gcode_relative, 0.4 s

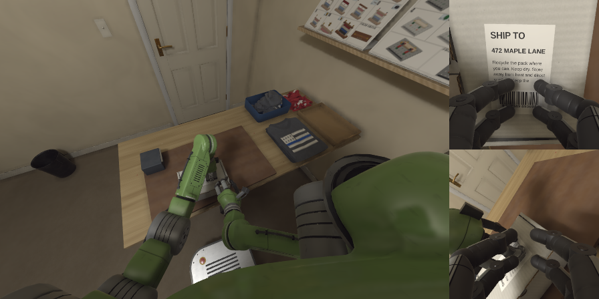R 362 -123 954, 86 -16 -47, -47 -60 -65, 14, tips 19 -15 147, 18 15 147, -18 15 147, -18 -15 147. L 464 -72 882, 0 0 -100, 100 -6 0, 22, tips 18 19 147, 18 -19 147, -18 -19 147, -18 19 146. Base. Camera 101 -26 1589, 56 -19 -81, -33 -94 0

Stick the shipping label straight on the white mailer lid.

T1 G91 G1 X-0.3 Y0.0 Z0.1 A0.0 B0.0 C0.0 S13.3
T2 G91 G1 X2.2 Y38.3 Z0.1 A0.0 B0.0 C0.0 S22.9
